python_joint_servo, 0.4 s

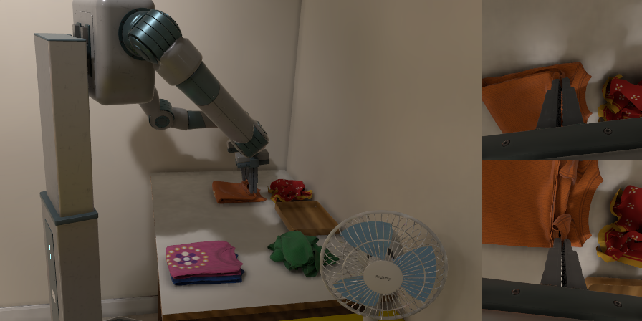R joints 45 4 -72 67 38 -76 -11, 612 48 835, 14 6 -99, 93 -34 11, 3. L joints 32 12 -24 65 33 -86 85, 662 184 834, 4 -20 -98, 93 -34 11, 4. Torso joints 938. Base. Camera -395 -1388 1539, 52 79 -32, 85 -53 5
right.servo_j([0.779, 0.069, -1.252, 1.174, 0.660, -1.332, -0.186])
right.gripper.move(0.003)
left.servo_j([0.560, 0.214, -0.427, 1.138, 0.576, -1.493, 1.486])
left.gripper.move(0.004)
torso.move(0.938)
base.move(0.000, 0.000, 0.000)

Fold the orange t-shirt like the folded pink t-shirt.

right.servo_j([0.777, 0.050, -1.241, 1.084, 0.687, -1.283, -0.242])
right.gripper.move(0.000)
left.servo_j([0.588, 0.190, -0.435, 1.041, 0.565, -1.453, 1.462])
left.gripper.move(0.000)
